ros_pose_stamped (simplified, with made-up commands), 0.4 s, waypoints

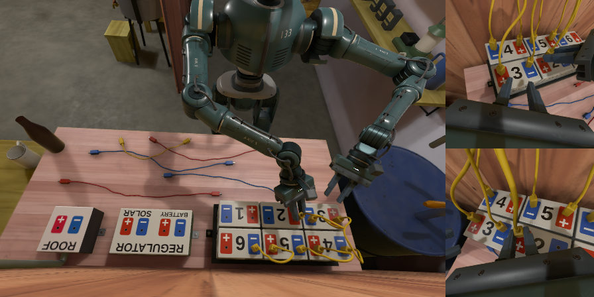R 632 117 211, 58 33 -75, 50 -86 1, 17. L 574 234 228, 62 -36 -69, -50 -87 0, 31. Base. Camera 767 -153 836, -49 4 -87, -2 100 6
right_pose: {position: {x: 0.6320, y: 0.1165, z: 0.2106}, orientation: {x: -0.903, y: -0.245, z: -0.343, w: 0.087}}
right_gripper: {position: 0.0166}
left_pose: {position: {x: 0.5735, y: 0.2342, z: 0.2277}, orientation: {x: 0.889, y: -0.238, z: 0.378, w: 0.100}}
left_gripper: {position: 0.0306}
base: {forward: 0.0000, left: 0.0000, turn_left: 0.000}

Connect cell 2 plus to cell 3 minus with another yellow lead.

right_pose: {position: {x: 0.6339, y: 0.1144, z: 0.2023}, orientation: {x: -0.902, y: -0.244, z: -0.343, w: 0.091}}
right_gripper: {position: 0.0005}
left_pose: {position: {x: 0.5737, y: 0.2342, z: 0.2277}, orientation: {x: 0.889, y: -0.238, z: 0.378, w: 0.100}}
